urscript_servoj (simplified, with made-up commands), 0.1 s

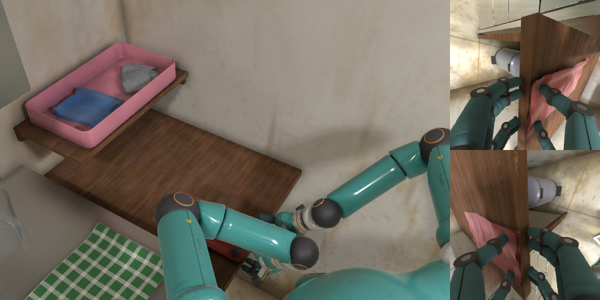R joints 102 54 -110 119 -157 33 85, 469 -23 811, 42 51 -75, -56 -51 -65, 31, tips 0 -36 145, 12 12 145, -12 12 145. L joints 99 22 -98 114 -127 106 157, 407 49 813, 54 37 -76, 56 51 65, 29, tips 0 33 145, 12 -14 145, -12 -12 145. Torso joints 444. Base. Camera -220 314 1848, 69 -23 -68, -29 -96 2
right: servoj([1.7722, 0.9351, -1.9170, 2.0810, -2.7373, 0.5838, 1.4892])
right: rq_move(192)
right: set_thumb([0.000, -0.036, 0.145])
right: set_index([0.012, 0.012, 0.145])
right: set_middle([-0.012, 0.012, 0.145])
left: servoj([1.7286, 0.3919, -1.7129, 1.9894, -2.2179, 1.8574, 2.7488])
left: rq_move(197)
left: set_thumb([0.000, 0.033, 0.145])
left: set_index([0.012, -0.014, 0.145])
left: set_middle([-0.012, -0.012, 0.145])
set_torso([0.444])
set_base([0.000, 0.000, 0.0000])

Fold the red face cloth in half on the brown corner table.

right: servoj([1.7712, 0.9394, -1.9210, 2.0882, -2.7328, 0.5876, 1.4871])
right: rq_move(196)
right: set_thumb([0.000, -0.037, 0.145])
right: set_index([0.012, 0.011, 0.147])
right: set_middle([-0.012, 0.010, 0.147])
left: servoj([1.7281, 0.3867, -1.7089, 1.9901, -2.2134, 1.8587, 2.7513])
left: rq_move(231)
left: set_thumb([0.000, 0.025, 0.144])
left: set_index([0.012, -0.013, 0.145])
left: set_middle([-0.012, -0.010, 0.145])
set_base([0.000, 0.000, -0.0002])
